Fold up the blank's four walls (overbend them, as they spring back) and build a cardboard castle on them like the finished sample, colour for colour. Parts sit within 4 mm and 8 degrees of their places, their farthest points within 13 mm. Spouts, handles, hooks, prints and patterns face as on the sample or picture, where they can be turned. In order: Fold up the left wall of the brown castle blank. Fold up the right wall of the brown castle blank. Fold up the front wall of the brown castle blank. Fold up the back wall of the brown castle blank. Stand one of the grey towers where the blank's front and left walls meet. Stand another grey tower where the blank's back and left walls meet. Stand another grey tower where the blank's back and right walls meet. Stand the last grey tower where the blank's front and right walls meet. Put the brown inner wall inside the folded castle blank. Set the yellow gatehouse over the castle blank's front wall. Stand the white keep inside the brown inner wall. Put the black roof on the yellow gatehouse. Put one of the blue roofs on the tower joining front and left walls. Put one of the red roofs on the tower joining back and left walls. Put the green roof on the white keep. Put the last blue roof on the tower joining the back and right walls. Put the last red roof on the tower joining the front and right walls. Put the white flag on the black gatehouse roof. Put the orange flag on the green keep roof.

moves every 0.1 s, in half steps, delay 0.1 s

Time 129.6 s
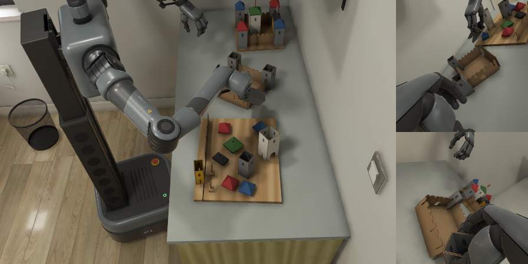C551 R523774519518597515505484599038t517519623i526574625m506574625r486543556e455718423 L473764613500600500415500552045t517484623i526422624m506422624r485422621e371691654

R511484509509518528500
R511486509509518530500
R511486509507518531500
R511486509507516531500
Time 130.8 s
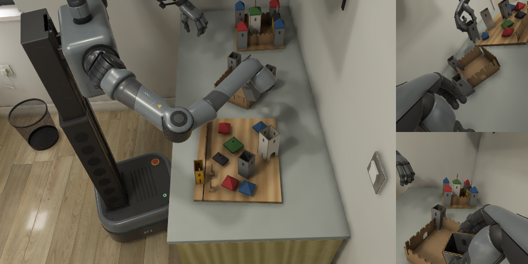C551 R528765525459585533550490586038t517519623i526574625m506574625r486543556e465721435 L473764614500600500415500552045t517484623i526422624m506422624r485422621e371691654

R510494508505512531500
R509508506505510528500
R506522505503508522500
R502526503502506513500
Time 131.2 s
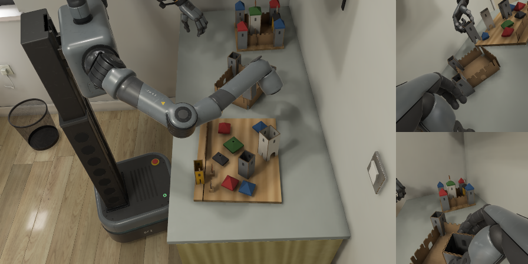C551 R530764527445573541559499581038t517519623i526574625m506574625r486543556e468722440 L473764614500600500415500552045t517484623i526422624m506422624r485422621e371691654

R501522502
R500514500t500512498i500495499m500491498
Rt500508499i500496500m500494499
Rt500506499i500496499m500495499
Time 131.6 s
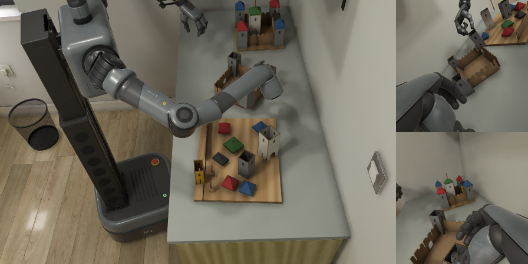C551 R530768527443570542560501580019t518531621i525567624m506567623r486543556e468724442 L473764614500600500415500552045t517484623i526422624m506422624r485422621e371691654

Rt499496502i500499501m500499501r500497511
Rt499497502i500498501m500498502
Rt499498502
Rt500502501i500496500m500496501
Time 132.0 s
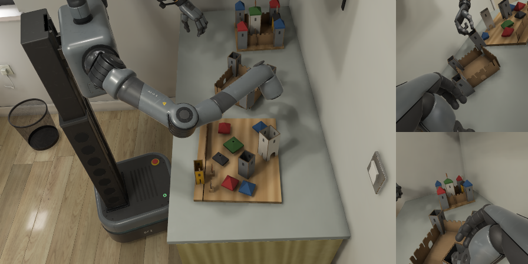C551 R530768527443571542560501580017t517531623i525564625m506564624r487540566e468724442 L473764614500600500415500552045t517484623i526422624m506422624r485422621e371691654

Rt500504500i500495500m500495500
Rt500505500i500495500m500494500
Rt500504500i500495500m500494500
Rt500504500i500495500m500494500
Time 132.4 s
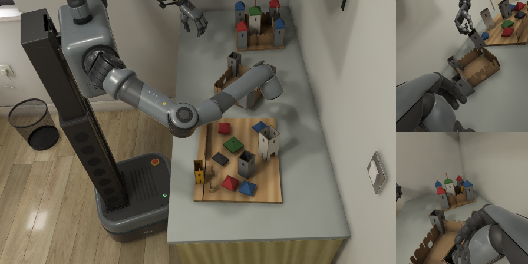C551 R530768527443571542560501580005t517536624i524558625m506557625r487540567e468724442 L473764613500600500415500552045t517484623i526422624m506422624r485422621e371691654

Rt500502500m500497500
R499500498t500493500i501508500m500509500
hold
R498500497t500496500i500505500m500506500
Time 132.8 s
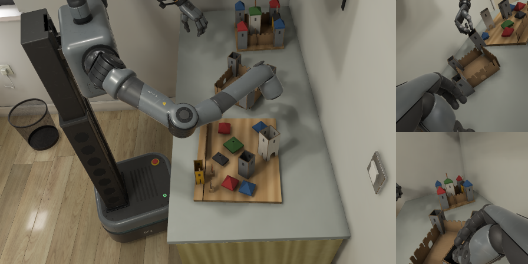C551 R530768527443571542560501580009t517534624i525559625m506559625r487540567e468724442 L473764614500600500415500552045t517484623i526422624m506422624r485422621e371691654

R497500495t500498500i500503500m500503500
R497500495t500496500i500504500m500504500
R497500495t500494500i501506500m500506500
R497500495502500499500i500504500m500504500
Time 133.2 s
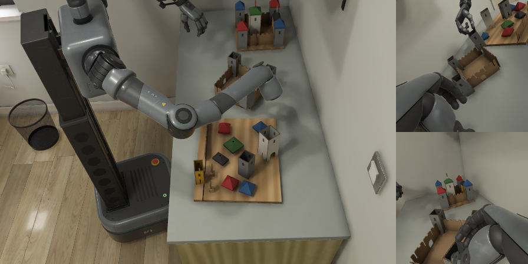C551 R529768526443571542560501580020t517529624i525565625m506565625r487540567e468724441 L473764613500600500415500552045t517484623i526422624m506422624r485422621e371691654

R497502495505500497500t500496500i500504500m500504500
R495502493510500493500t500496500i500504500m500504500
R494504492513500491500t500492500i501507500m500508500
R494506492516500489500
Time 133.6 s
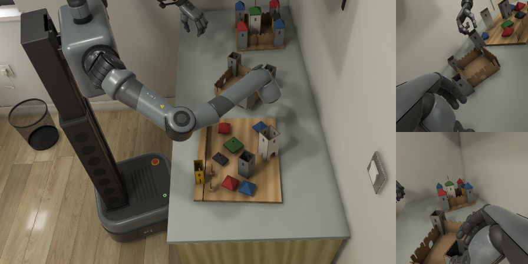C551 R529769525447571547560493580034t517522624i526572625m506572625r487540567e465726438 L473764614500600500415500552045t517484623i526422624m506422624r485422621e371691654

R497506495520500486500
R498508497521500485500
R498508497521500485500t500501500m500499500
R497506500512500489500t500498500i500503500m500502500
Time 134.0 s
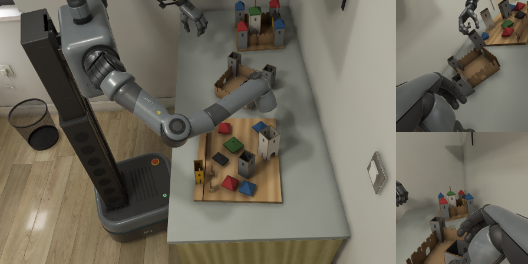C551 R528770524453569556558477578042t517518624i526575625m506576625r487540567e462730436 L473764613500600500415500552045t517484623i526422624m506422624r485422621e371691654

R500502503500502493500t500501500i500501500m500499500
R502498506488506494500t500496500i500504500m500504500
R500498510477508492500t500499500i500499500m500500499
R498498511472510488500t500494500i500504500m500505500
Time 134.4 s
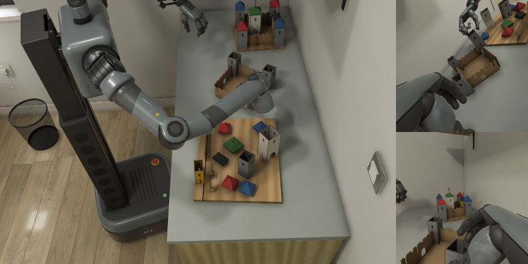C551 R528771525459573555559475577045t517516624i526578625m506578625r487540567e460731435 L473764613500600500415500552045t517484623i526422624m506422624r485422621e371691654

R498498511468512486500i500504500m500504500
R497500510465512485500e510446483
R497502510465512485500
R496504508465514485500
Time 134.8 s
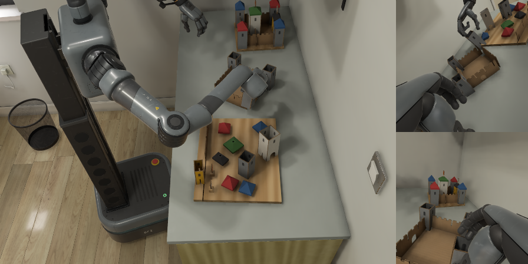C551 R529772527472589535564490576054t517512624i527582625m506582625r487540567e462719431 L473764613500600500415500552045t517484623i526422624m506422624r485422621e371691654

R496506508465514485500
R497504507465512485500
R497504507465512485500
R497506507465514485500
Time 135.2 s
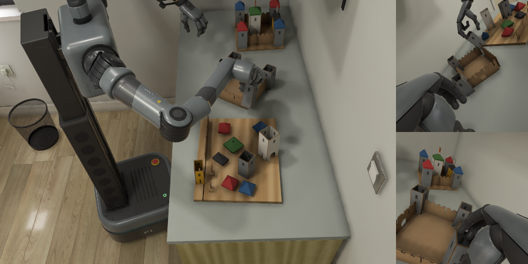C551 R528773527483597516570501571054t517511624i527582625m506582625r487540567e464715431 L473764613500600500415500552045t517484623i526422624m506422624r485422621e371691654

R497506507468514486500
R499506506471512486500
R501504504474508487500
R500504503483506493500
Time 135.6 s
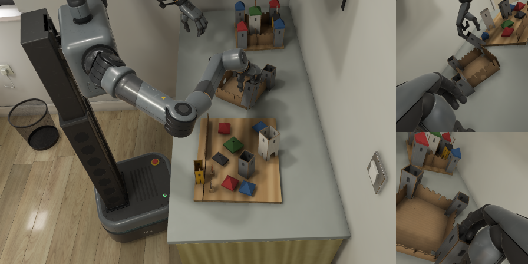C551 R528774528493600494577509563054t517511624i527582625m506582625r487540567e468716436 L473764614500600500415500552045t517484623i526422624m506422624r485422621e371691654

hold
R499502498497500500500
hold
hold
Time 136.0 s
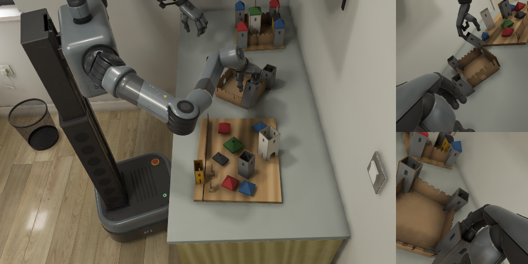C551 R528774528496599488578511562054t517511624i527582625m506582625r487540567e469716438 L473764614500600500415500552045t517484623i526422624m506422624r485422621e371691654

R502496499498498501500
R503492498498496504500
R505486497496492508500
R506480498494488512500
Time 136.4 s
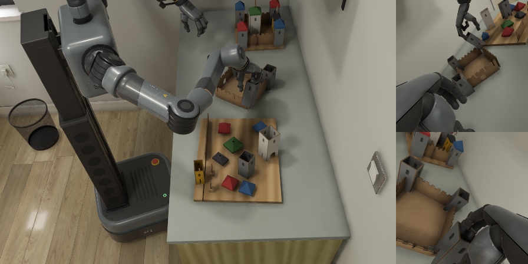C551 R529773527493599486576514564054t517511624i527582625m506582625r487540567e470715439 L473764614500600500415500552045t517484623i526422624m506422624r485422621e371691654

R510476503491484516500
R515474507490480517500
R515478511488478518500t500498500i500502500m500502500
R518484515488480518500t500501500i500499500m500500499
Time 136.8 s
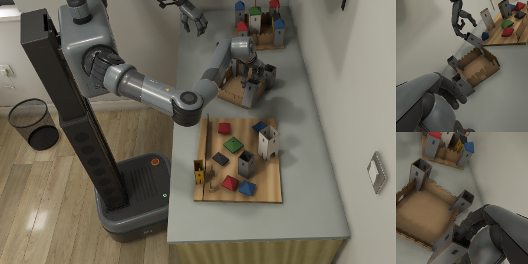C551 R531768528485597479566526571054t517511624i527582625m506582625r487540567e473712443 L473764613500600500415500552045t517484623i526422624m506422624r485422621e371691654

R518492519490482517500t500496500i500504500m500504500
R520498522492484513500t500497500
R519504523494490509500i500503500
R515508521496494505500
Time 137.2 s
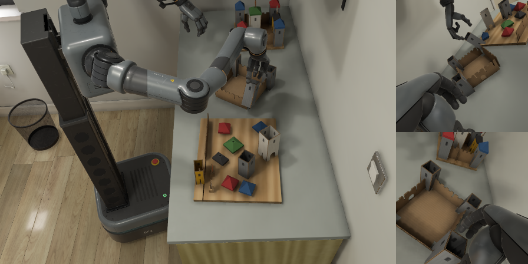C551 R535767532477593470552538576061t517508624i527586625m506586625r487540567e478710455 L473764614500600500415500552045t517484623i526422624m506422624r485422621e371691654

R509508513
R503502505500498500500
R500500500
hold
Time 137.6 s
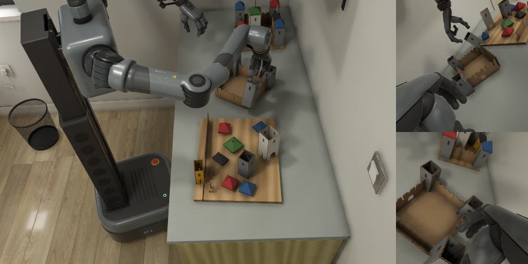C551 R536768534476592469550539577061t517508624i527586625m506586625r487540567e480711461 L473764614500600500415500552045t517484623i526422624m506422624r485422621e371691654

Rt500501500m500499500
R499504498t500503500i500499500
R498508497t500507500i500497500m500497500r500500498
R497516495500498500500t500502500i500499500m500499500r500500499
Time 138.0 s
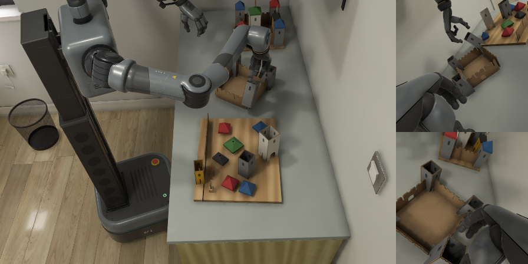C551 R536769534476592469550539577057t517511624i527585625m506585625r487540567e480711460 L473764614500600500415500552045t517484623i526422624m506422624r485422621e371691654

R494522492501496502500t500499500i500499500m500499500r500500501
R493528490501494502500t500497500r500500501
R491528491501494502500t500499500m500499500
R493524493t500502500i500499500
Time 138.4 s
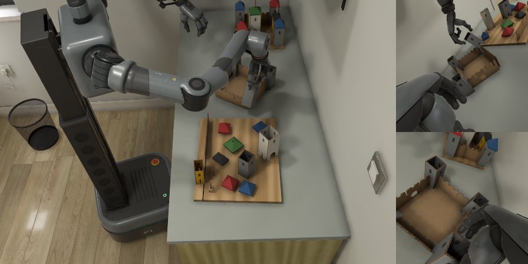C551 R535774532476592468547539579057t517510624i527584625m506584625r487540567e479713459 L473764613500600500415500552045t517484623i526422624m506422624r485422621e371691654

R495518493501498502500t500507500i500497500m500497500r500500498
R498512497500498500500t500502500i500499500m500499500r500500499
Rt500506500i500496500m500496500r500500499
Rt500497500i500499500m500499500r500500501
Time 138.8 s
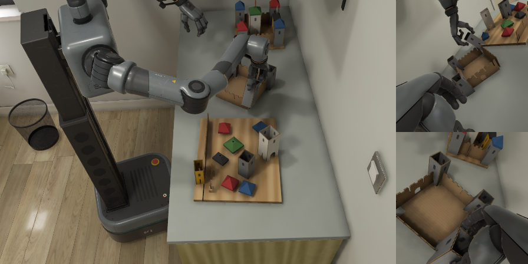C551 R534777531476592468545539580051t517514624i527582625m506582625r487540566e479715458 L473764613500600500415500552045t517484623i526422624m506422624r485422621e371691654

Rt500497500
Rt500499500i500499500m500499500
Rt500505500i500495500m500495500
Rt500505500
Rt500505500i500495500m500494500
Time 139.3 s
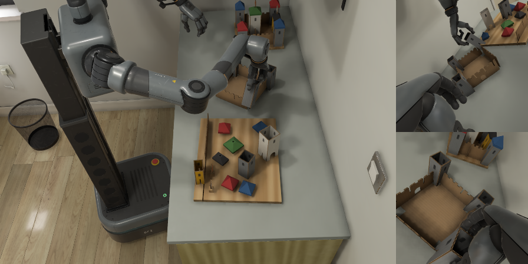C551 R534777531476592468545539580044t517516624i526577625m506577625r487540567e479715459 L473764614500600500415500552045t517484623i526422624m506422624r485422621e371691654

Rt500499500i500499500m500499500
Rt500505499i500498499m500498499r500500499
Rt501510498i500496499m500496498r500500497
Rt501514498i500494499m500494498
Rr500500497
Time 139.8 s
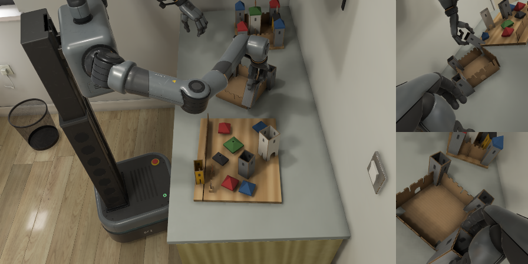C551 R534777531476592468545539580041t517518623i526576624m506575624r487540564e479715459 L473764614500600500415500552045t517484623i526422624m506422624r485422621e371691654

R499496498502500499500t501512498i499493499m500493498r500500497e500492493
R497492495505500497500t501512498i499492499r500500497
R494486492510502493500m500493499r500500497
R490484490516504489500r500500497
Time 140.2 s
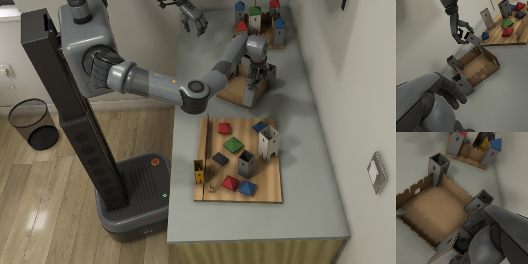C551 R533776531479594472547535581038t517520623i526574624m506574624r487540561e478714455 L473764614500600500415500552045t517484623i526422624m506422624r485422621e371691654

R490482485523506484500
R487484482525508480500r500501498
R486486483525508480500
R485490486525506483500
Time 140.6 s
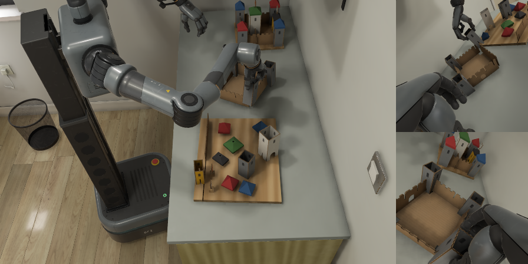C551 R531773528492599489555514583038t517520623i526574624m506574624r487541558e471714441 L473764613500600500415500552045t517484623i526422624m506422624r485422621e371691654

R488494486520504486500i500494499r500501499
R491496491513504491500
R497498495508502494500
R499500498
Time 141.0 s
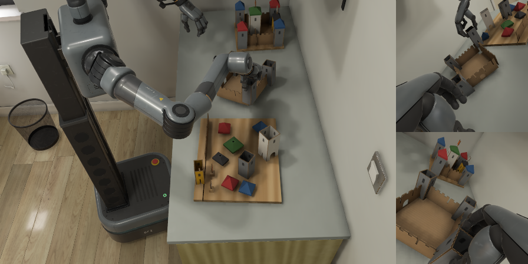C551 R530772527499600499557501582038t517520623i526574624m506574624r487542557e466715434 L473764613500600500415500552045t517484623i526422624m506422624r485422621e371691654

R500500500500500500500
hold
hold
hold
R500500500
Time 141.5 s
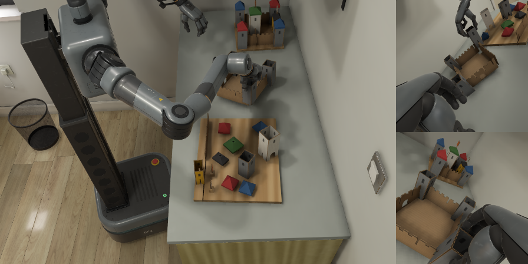C551 R530772526500600499557501582038t517520623i526574624m506574624r487542557e466715433 L473764614500600500415500552045t517484623i526422624m506422624r485422621e371691654

R500506500500498500500
R502512499500496500500
R503520498500496500500
R505522497502496499500
R504518499502496499500
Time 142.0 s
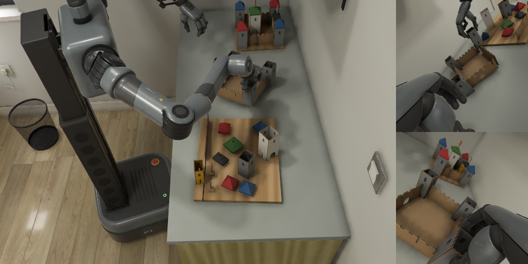C551 R530774526500600499556501583038t517520623i526574624m506574624r487542557e466716434 L473764614500600500415500552045t517484623i526422624m506422624r485422621e371691654

R502514503
R505512507
R506512508
R506510508
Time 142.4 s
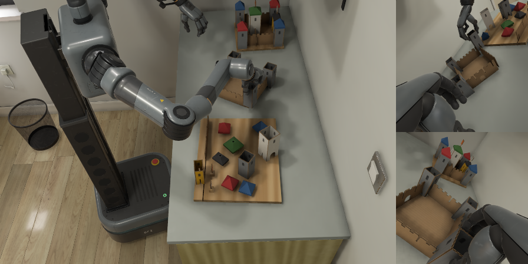C551 R531778527500600500554500584038t517520623i526574624m506574624r487542557e466717435 L473764613500600500415500552045t517484623i526422624m506422624r485422621e371691654

R503510505
R502508503
hold
hold
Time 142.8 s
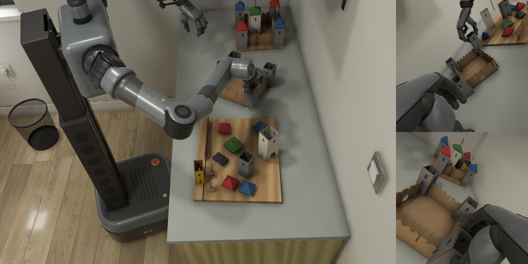C551 R532779528500600500554500584038t517519623i526574624m506574624r487542557e467719436 L473764614500600500415500552045t517484623i526422624m506422624r485422621e371691654

hold
R498510501498498501500
R501516504496496501500
R501524504
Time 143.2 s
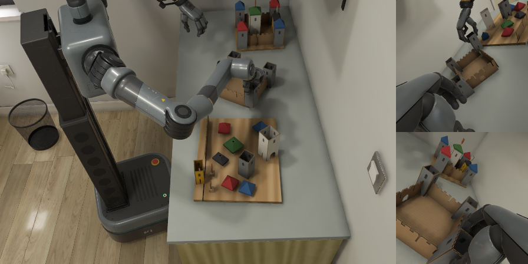C551 R532779528500600500554500584038t517520623i526574624m506574624r487542557e467719436 L473764613500600500415500552045t517484623i526422624m506422624r485422621e371691654

R501528504497498500500
R498532504497500500500
R498534501496500501500
R499532498
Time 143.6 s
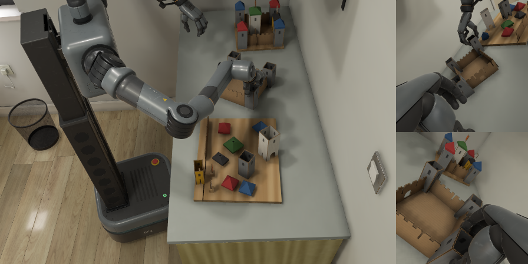C551 R532784529501600498552502585038t517520623i526574624m506574624r487542557e468721439 L473764613500600500415500552045t517484623i526422624m506422624r485422621e371691654

R496526498e502502503
R498522497503500500500
R499514496506500501500
R499510496
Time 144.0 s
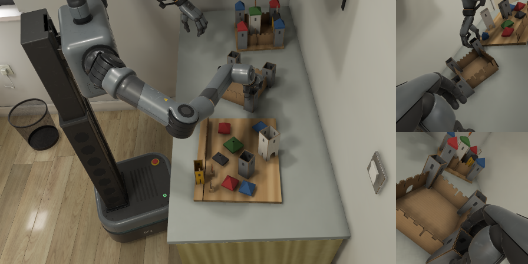C551 R532789529501600497552502585038t517520623i526574624m506574624r487542557e468722439 L473764614500600500415500552045t517484623i526422624m506422624r485422621e371691654

Rt500512498r500501499
hold
hold
R502500499500500500500
hold
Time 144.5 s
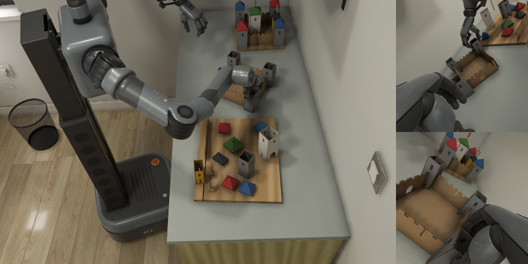C551 R532789529500600499552501585037t516520623i526574624m506574624r486543556e468722439 L472764614500600500415500552045t517484623i526422624m506422624r485422621e371691654

hold
R500502500
R500500500
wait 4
Rt500506499i500497500m500497499
Rt501500500i500499500m500499500
Rt500499500i500501500m500501500
Rt500499500i500502500m500502500
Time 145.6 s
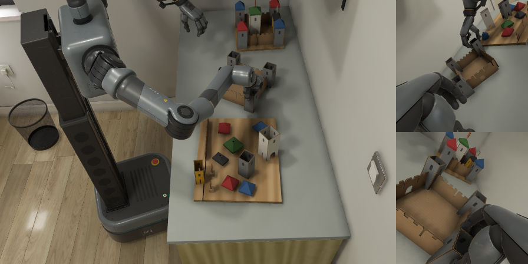C551 R532789529500600499552501585039t516519623i526575625m506574625r486543556e468722439 L473764614500600500415500552045t517484623i526422624m506422624r485422621e371691654

Rt500499500i500502500m500502500
Rt500498500i500503500m500503500
Rt500492500i501507500m500507500r500498504
Rr500497506
